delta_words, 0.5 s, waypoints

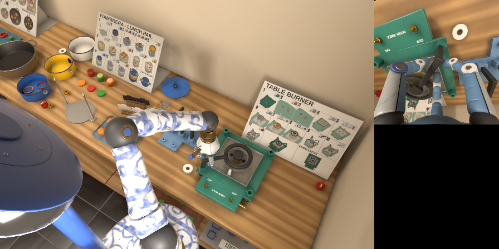R 94 1100 614, 6 100 -3, -22 4 98, 28, tips 0 -25 147, 17 10 146, -18 12 146. Base. Camera 2079, 1 81 58, 100 -1 0

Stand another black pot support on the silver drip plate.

R up 23 away 1 ccw 1 close 1t500503500i502501501m499500501
